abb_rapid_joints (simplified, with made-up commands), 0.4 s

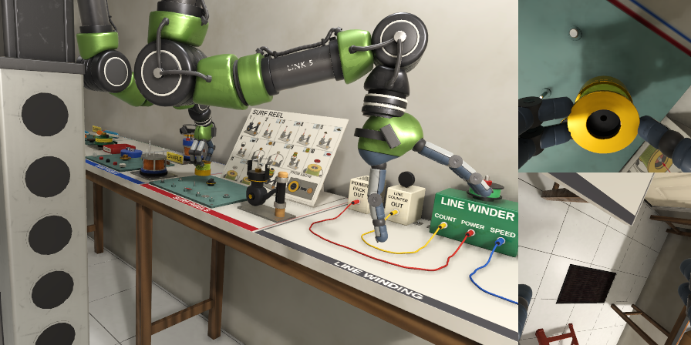R joints 61 -12 118 -8 -111 -2, 235 -554 185, 19 -55 -82, 46 -68 56, 126, tips 0 -75 146, 12 74 147, -12 74 147. L joints 11 3 82 -13 -47 -160, 536 323 61, 0 0 -100, 91 42 0, 49, tips 0 34 132, 12 -33 133, -12 -33 132. Torso joints 789. Base. Camera -327 -747 338, 72 67 -21, 69 -72 7
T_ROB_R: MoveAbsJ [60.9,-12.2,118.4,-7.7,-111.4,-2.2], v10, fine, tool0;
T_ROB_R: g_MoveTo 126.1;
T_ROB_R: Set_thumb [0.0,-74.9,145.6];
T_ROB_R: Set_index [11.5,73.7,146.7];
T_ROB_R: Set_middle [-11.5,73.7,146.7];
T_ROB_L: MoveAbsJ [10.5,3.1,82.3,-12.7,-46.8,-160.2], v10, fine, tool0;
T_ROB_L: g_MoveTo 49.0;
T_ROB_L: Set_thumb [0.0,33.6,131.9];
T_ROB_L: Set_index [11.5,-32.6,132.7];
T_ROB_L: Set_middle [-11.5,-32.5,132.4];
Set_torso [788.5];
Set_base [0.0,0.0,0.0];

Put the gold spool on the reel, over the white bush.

T_ROB_R: Set_index [11.5,73.6,146.8];
T_ROB_R: Set_middle [-11.5,73.6,146.8];
T_ROB_L: MoveAbsJ [-2.2,-1.1,94.6,-19.9,-58.1,-148.3], v300, fine, tool0;
T_ROB_L: g_MoveTo 34.2;
T_ROB_L: Set_thumb [0.0,27.0,130.7];
T_ROB_L: Set_index [11.5,-27.0,131.0];
T_ROB_L: Set_middle [-11.5,-27.0,130.8];
Set_base [0.0,0.2,0.0];
